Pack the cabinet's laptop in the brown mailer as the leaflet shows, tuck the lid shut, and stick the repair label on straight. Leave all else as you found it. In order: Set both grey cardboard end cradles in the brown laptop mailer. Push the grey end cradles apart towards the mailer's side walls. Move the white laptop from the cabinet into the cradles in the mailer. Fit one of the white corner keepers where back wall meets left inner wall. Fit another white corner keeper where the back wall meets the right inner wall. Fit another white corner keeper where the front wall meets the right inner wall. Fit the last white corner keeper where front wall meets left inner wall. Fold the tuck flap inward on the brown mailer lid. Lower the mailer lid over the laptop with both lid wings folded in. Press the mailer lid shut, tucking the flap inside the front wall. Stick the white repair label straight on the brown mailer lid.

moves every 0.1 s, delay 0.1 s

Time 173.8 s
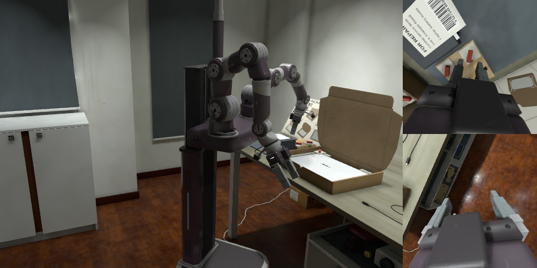C516 R591628536549582470448500414093e551513563 L649644761481598507535500594031e623542721

L499501499
L499513499501502500500
L498526499
L498527500
L499521500500501500500
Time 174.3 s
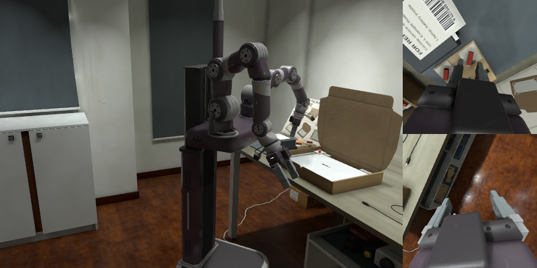C516 R591628536549582470448500414093e551513563 L649650761480598508536500593031e624546722

L499510500
L499502499501501499478
hold
L499499499500500500500
hold
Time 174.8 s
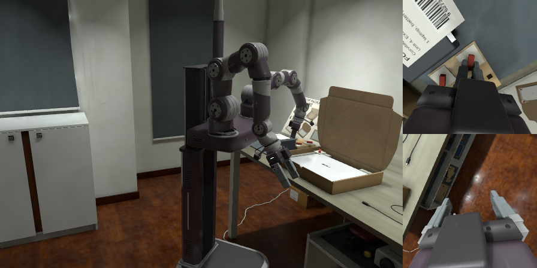C516 R591628536549582470448500414093e551513563 L649656761481598508537499593012e624550722

L500497500
L499485500500500500497
L499472500500500500497
L500463499500500500497
L499459499500500500497
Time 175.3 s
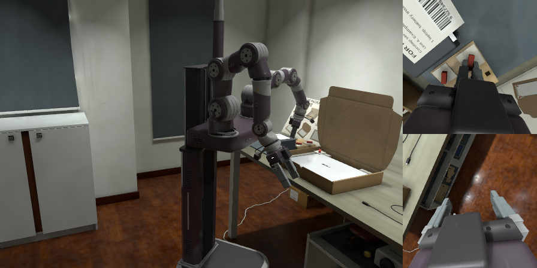C516 R591628536549582470448500414093e551513563 L649650761481598508537500593012e623546722

L494456499500499500497
L487456496500498500497
L478460488499500500497
L470467478499503500497
L468479467498510500505
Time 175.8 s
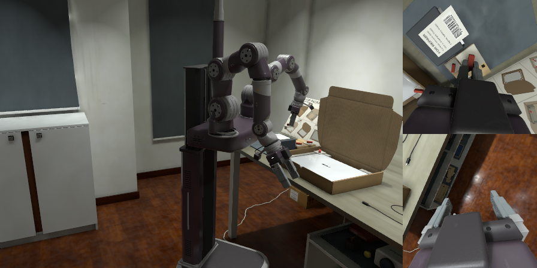C516 R591628536549582470448499414093e551513563 L644629759482598508537499593012e617527716

L471490458497517500500
L479498452497524499500
L488503449497530499500
L498505448497535499500
L507506448497537499500
